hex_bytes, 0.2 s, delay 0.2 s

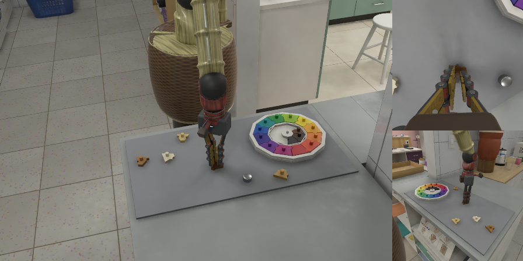R 14 881 1003, 1 100 0, 91 0 -41, 10. Base. Camera 922, -3 60 80, 100 6 0

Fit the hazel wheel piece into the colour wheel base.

88484E6AA8167F68E7F3E800800800
